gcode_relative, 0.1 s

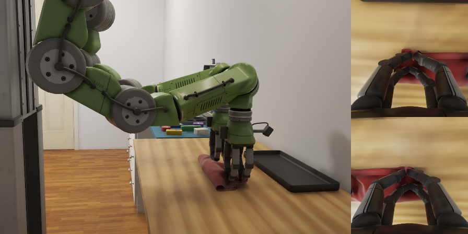R 471 -78 22, 0 0 -100, -1 -100 0, 0, tips 18 -13 146, 18 1 146, -18 5 147, -18 -5 147. L 475 83 22, 0 0 -100, -1 -100 0, 0, tips 19 14 146, 18 -1 145, -18 -4 147, -18 5 147. Base. Camera 162 -875 312, 17 97 -16, 99 -17 3

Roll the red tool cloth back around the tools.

T1 G91 G1 X-0.2 Y-0.6 Z-0.2
T1 M100 (thumb) 0.0 -10.0 4.0
T1 M100 (index) 0.0 16.2 6.1
T1 M100 (middle) 0.0 17.1 6.0
T1 M100 (ring) 0.0 -17.1 6.0
T2 M100 (thumb) -0.1 9.1 4.0
T2 M100 (index) 0.0 -16.1 6.1
T2 M100 (middle) 0.0 -17.1 6.0
T2 M100 (ring) 0.0 17.1 6.0
